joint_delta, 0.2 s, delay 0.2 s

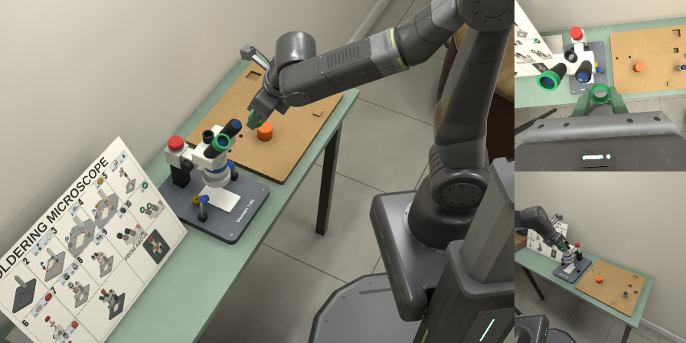R joints -75 14 107 -14 39 32, 262 388 270, 24 30 -92, 80 -61 1, 35. Torso joints 417. Base. Camera -688 505 1236, 63 -8 -77, -13 -99 -1

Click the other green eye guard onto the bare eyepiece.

R458508510394437626490
